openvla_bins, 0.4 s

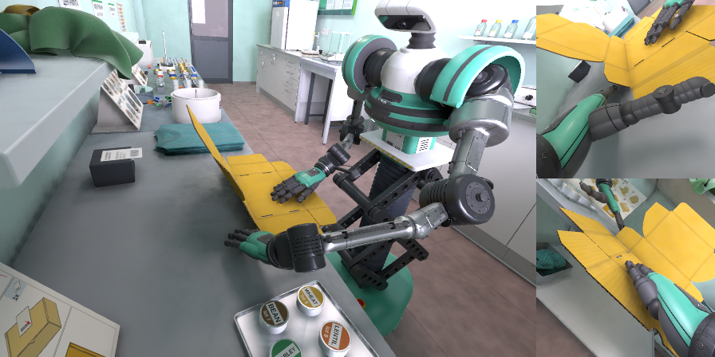R 98 90 876, -35 89 30, -75 -8 -66, 29, tips 56 104 74, 27 143 97, 4 154 101, -18 145 98, -39 122 87. L -15 204 606, -17 81 57, 52 56 -64, 96, tips 122 -1 32, 27 -144 97, 4 -153 102, -17 -145 98, -39 -121 87. Base. Camera 1244, 7 -86 -50

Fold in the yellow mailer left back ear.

128 128 128 128 128 128 39 128 128 128 128 128 128 128 128 128 128 129 127 128 128 128 157 119 138 128 138 129 253 128 128 128 128 128 128 128 128 128 128 128 128 128 128 128 128 128 128
